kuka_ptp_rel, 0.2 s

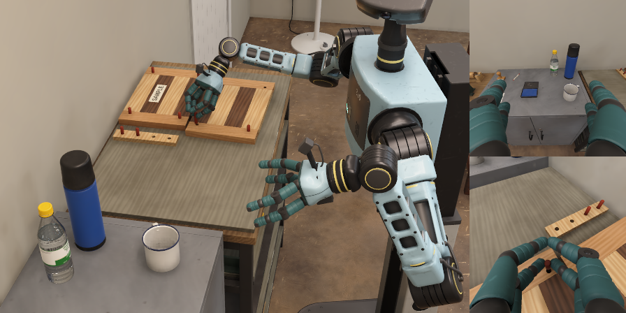R joints 0 45 17 90 86 -74 32, 509 -398 95, 54 54 -64, 71 -71 0, 0, tips 19 -6 130, 19 7 130, -19 11 131, -19 -11 132. L joints -11 49 67 141 -92 85 -87, 386 374 407, 90 -24 -38, -27 -96 -4, 112, tips 19 66 131, 19 -66 131, -19 -66 131, -19 66 131. Torso joints 752. Base. Camera 507 1335 1222, -6 -80 -60, -100 8 -1

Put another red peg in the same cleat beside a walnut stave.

R: PTP_REL {A1 -0.36, A2 -0.26, A3 -0.12, A4 -0.42, A5 -0.20, A6 0.30, A7 -0.79}
